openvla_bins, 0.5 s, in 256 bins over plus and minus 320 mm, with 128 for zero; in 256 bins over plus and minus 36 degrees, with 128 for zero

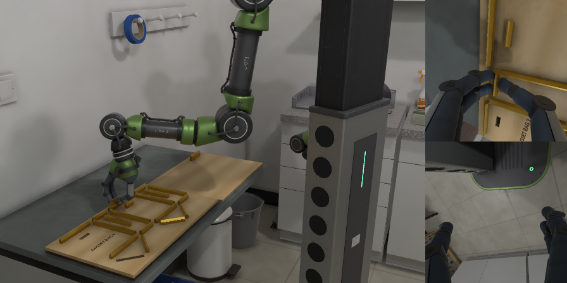R 436 218 1758, 20 97 11, -65 4 76, 126, tips 0 -75 146, 12 74 147, -12 74 147. L -293 174 1400, -31 83 46, 83 47 -28, 4, tips 0 10 143, 12 -10 145, -12 -11 145. Base. Camera 1484, -1 -95 -32

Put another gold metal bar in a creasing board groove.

128 128 128 128 128 128 255 128 128 128 128 128 128 128 128 128 109 144 93 119 134 110 0 128 128 128 128 128 128 128 128 128 128 128 128
